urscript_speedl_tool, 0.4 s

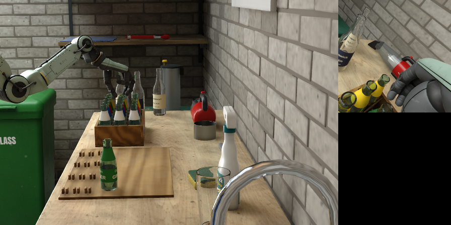R -208 390 2156, 15 99 7, 89 -16 42, 29, tips 20 32 149, 31 80 150, 8 80 150, -14 51 69. Base. Camera 1466, 0 22 98, 100 1 0

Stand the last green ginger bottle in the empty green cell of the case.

speedl(in_tool([-0.190, -0.073, -0.049, -0.02, -0.06, 0.24]), a=5)
rq_move(165)
set_thumb([-0.003, -0.002, 0.000])
set_index([0.000, 0.005, 0.000])
set_middle([0.000, 0.003, -0.001])
set_ring([0.000, -0.002, 0.015])
set_base([0.000, 0.000, 0.000])
